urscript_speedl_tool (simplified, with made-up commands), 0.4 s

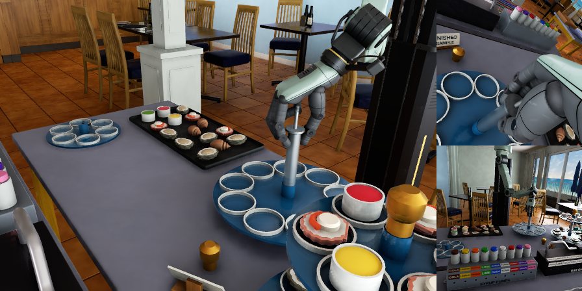R 168 325 731, -1 100 -1, -100 -1 -2, 19, tips 17 36 148, 31 75 149, 8 74 149, -14 52 68. Base. Camera 517, 1 43 90, 100 -1 0

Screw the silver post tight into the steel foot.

speedl(in_tool([0.000, 0.000, 0.000, 0.00, 0.00, 0.00]), a=5)
rq_move(199)
set_thumb([-0.008, -0.025, 0.004])
set_index([0.002, 0.017, 0.003])
set_middle([0.001, 0.016, 0.003])
set_ring([0.000, 0.000, 0.000])
set_base([0.000, 0.000, 0.000])
